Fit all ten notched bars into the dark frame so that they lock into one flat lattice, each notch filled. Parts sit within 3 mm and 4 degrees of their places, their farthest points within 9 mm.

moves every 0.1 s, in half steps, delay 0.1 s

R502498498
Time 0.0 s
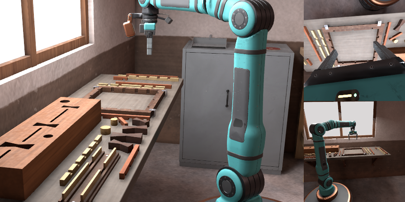C516 R499578708500600500498500400110

E510498
E536494
E569488
E598482
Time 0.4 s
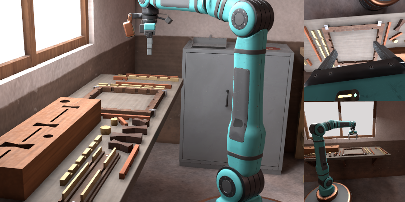C516 R499578709500600500498500400110

E611480
E603481
E574487
hold
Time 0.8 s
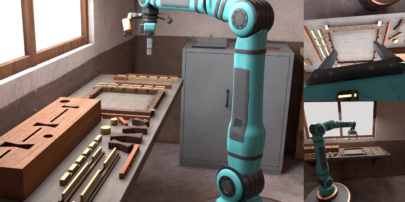C516 R499578709500600500498500400110

hold
hold
hold
hold
hold
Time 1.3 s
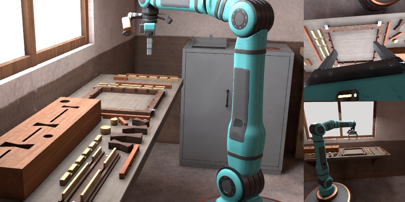C516 R499578709500600500498500400110

hold
E491502
E467509
E433518
E399528
E375534
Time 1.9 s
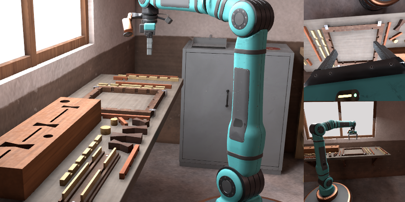C516 R499578709500600500498500400110

E365537
E372535
E394529
E429520
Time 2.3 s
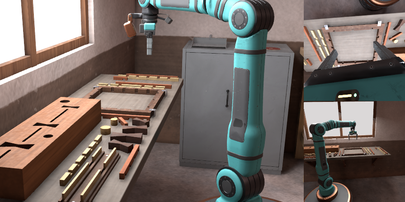C516 R499578709500600500498500400110

hold
hold
hold
hold
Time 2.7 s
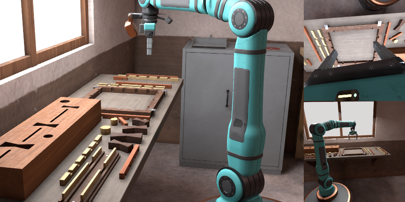C516 R499578709500600500498500400110

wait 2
R502506498500500500460
R502516500500500502460
R498530510500500504460
R493538524500502508460
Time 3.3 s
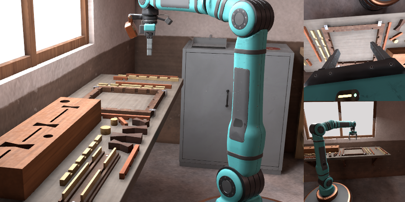C516 R499580709500600500498500400082

R483546550500504514464
R478548571503504520500
R472548587503504524500
R469546596503506526500
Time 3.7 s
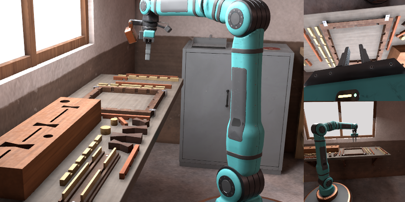C516 R497587715494600500496499400028

R467546601502506528500
R469546601502506528500
R469546600503506528500
R468544601504506528500
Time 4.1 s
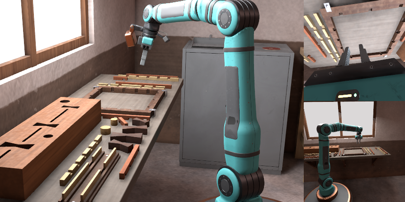C516 R490597735476597501492499400028

R466544602504506528500
R466544603504506526500
R468546601505506526500
R467546600505506527500
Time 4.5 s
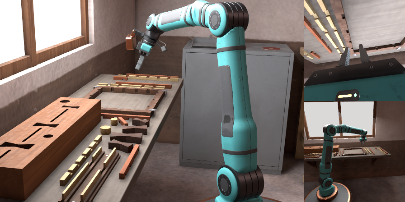C516 R484606754460592504489500401028

R468548599504506528500
R469554596504506528500
R475562587504506524500
R478566572506504521500
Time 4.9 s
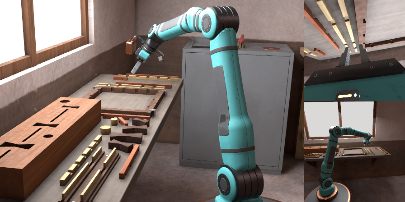C516 R478616773445583508485499401028

R485560548504502515500
R492548530503502510500
R497526511
R499512503
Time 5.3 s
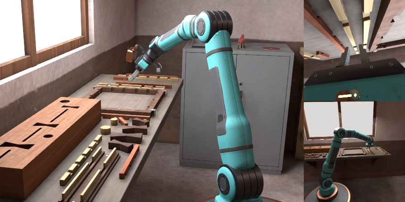C516 R474628784437577511483500401028

hold
R501500497
hold
hold
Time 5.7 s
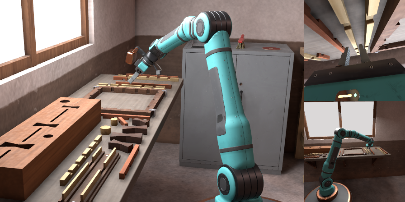C516 R474630785437577511483500401028

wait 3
R503494497
R503492497
hold
hold
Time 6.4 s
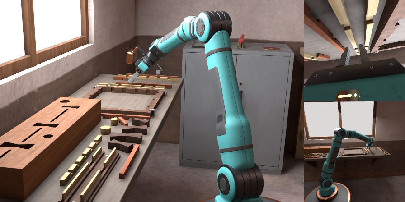C516 R474630785437577511483500401028

hold
R501508497
R501518497
R500528500
R500528500
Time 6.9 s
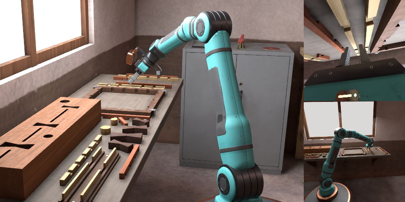C516 R474631784437577511483500401028

R502522499
R501514497
hold
hold
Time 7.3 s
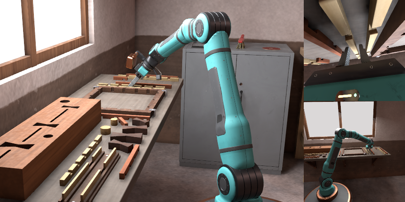C516 R474636785437577511483500401028

hold
R502498499500500500472
hold
hold
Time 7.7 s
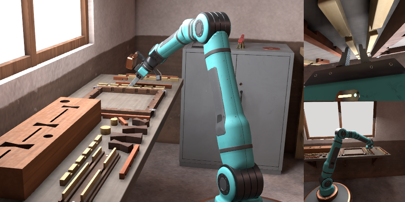C516 R474637785437577511483500401016

hold
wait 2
R501484497
R503472495500502500500
R500452487501508502500
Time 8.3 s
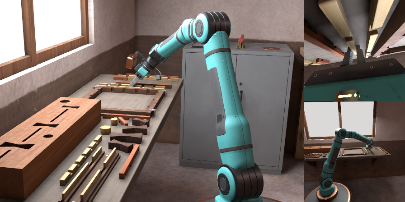C516 R474636785437577511483500401013

R496440476501518502500
R490436457502532499500
R484444440502544499500
R480462426500554500500
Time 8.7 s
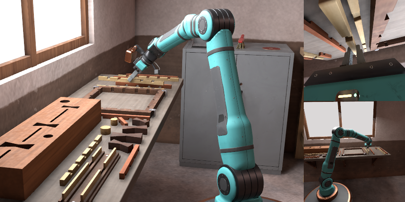C516 R473627781438577517473500404013

R482478419500558500500
R483492420500556500500
R483494424500552500500
R486496430500548500500
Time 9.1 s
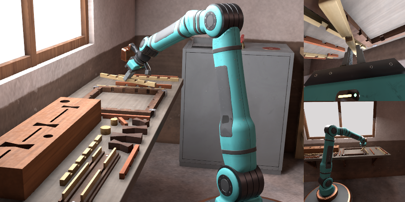C516 R469623767448577538441500419013

R486496434500544500500
R488498436500542500500
R487496435500544500500
R489496434500544500500
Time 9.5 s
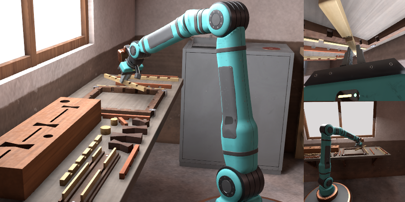C516 R466623753463577553418500443013

R488496432500546500500
R487496427500550500500
R485498418500556500500
R487500411500560500500
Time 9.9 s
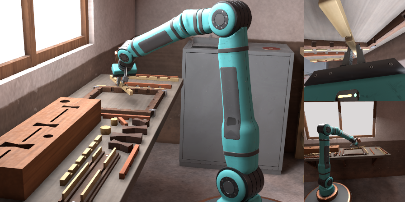C516 R463623740481577561405500470013

R487502412500560500500
R488510420500554500500
R489518433498546500500
R494524452498534500500
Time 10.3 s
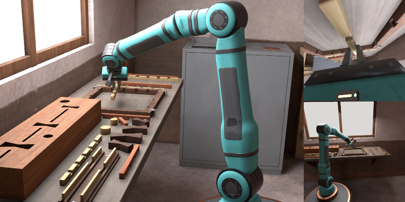C516 R460624725504576565400500506013

R498524472498522500500
R501516487
R502510493
hold
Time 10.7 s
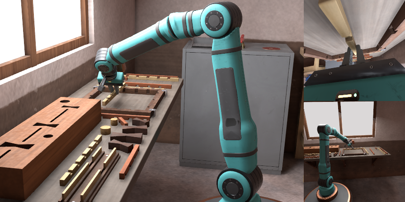C516 R460628720512577563402500519013

R501500497
hold
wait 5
R502498499502500499500
R503500501504500499500
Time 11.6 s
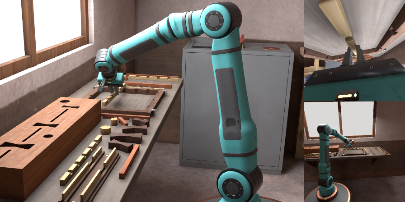C516 R460629720512577563402500519013

R503502501
R502506499
R501506497
R501508496
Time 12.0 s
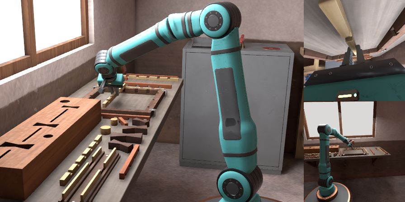C516 R460630720512576564402500519013

R501510497
R501516497500500500500
R502520499498500501500
R503522501496500501500
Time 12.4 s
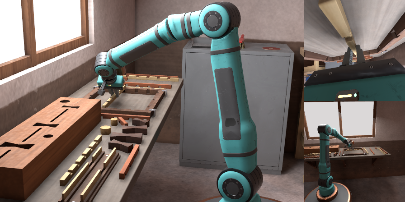C516 R460632720512576564402500519013

R503522501
R503522501
R503518501
R503514501
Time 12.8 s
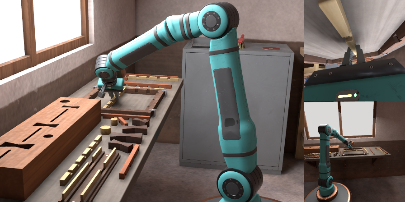C516 R460635720512577563402500519013

R503512501
hold
R503508501
R502506499
R502504499
R502502499
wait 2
R502502499498500501515
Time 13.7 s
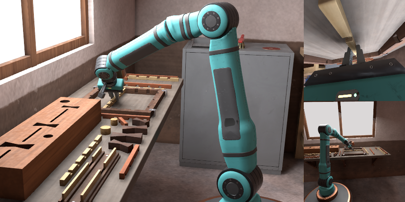C516 R460635720512576564402500519013

hold
hold
hold
R503488497
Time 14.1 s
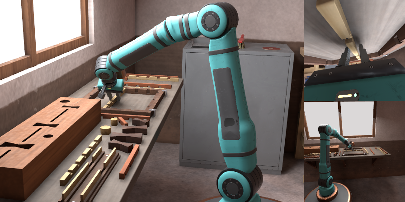C516 R459636720512577563402500519028

R503478497
R504460507500498500500
R507442521500492500500
R515434546500482500500
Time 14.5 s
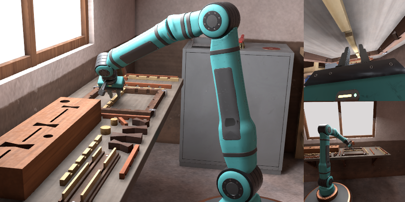C516 R460632721511577563402500518028

R522434571500472500500
R528446594500464500500
R533460607502460502500
R535478614502458502500
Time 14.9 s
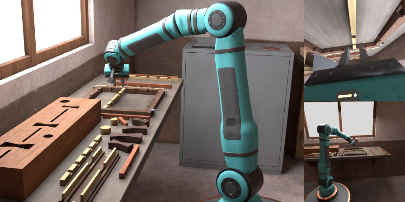C516 R464621735500577563400500500028

R535488617502456502500
R535494617502456500500
R537496616502456500500
R537498615502456500500
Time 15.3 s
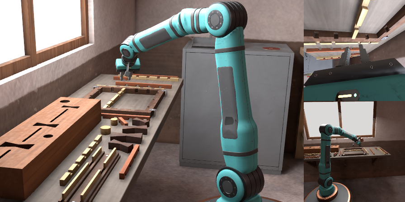C516 R470619756482577561404500472028

R536498613502458500500
R535496611502458501500
R536496607502458501500
R536496608502458501500
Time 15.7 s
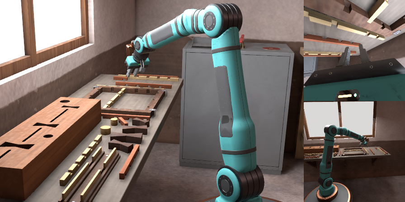C516 R476619778466577554415500447028

R536496609502458501500
R536496611502458501500
R536496611502456501500
R537496612502456501500
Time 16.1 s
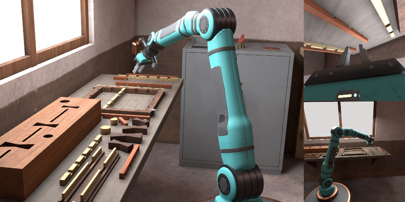C516 R483619798453577543432500426028

R538496611501456501500
R538500611500456500500
R539508608500456500500
R537522602501458502500
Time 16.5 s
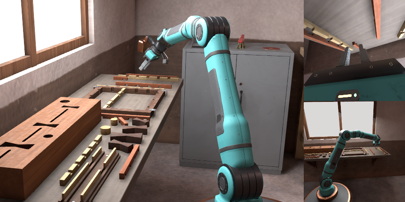C516 R489619819443577528456500410028

R532532589501464502500
R526538570501470502500
R518536544500480500500
R512530525500488500500
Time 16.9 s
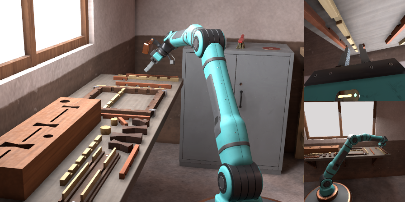C516 R495626836437577515477500403028

R505518509
R503510501
hold
hold
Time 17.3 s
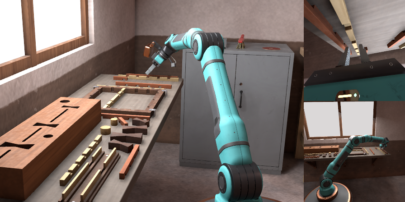C516 R496630838437577512481500402028

hold
R501506497
R499516496
R499526496500502500500
R501526497
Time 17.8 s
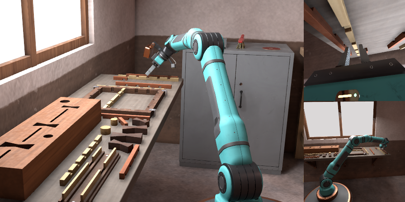C516 R496632838437577512481500402028

R501520497
R501512497
hold
R502498499
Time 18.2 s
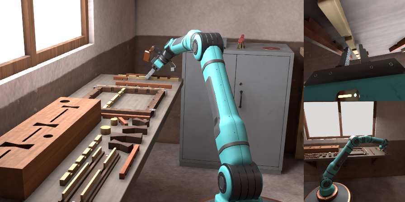C516 R495636837437577513480500402028

R502496499500500500472
hold
hold
hold
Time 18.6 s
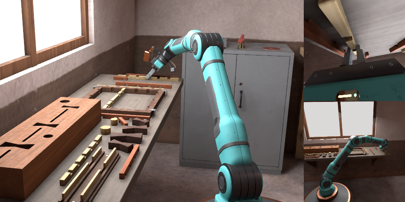C516 R495637838437577513480500402013

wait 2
R503484497
R501470496
R497448484503506501500
R487436469501512502500
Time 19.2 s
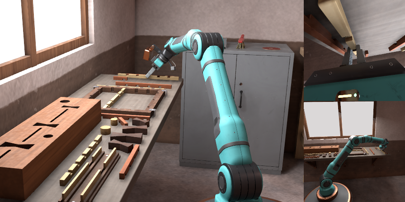C516 R495634837437577513479500402013

R475432443500524500500
R465438421500532500500
R455454402502538499500
R452470392502542499500
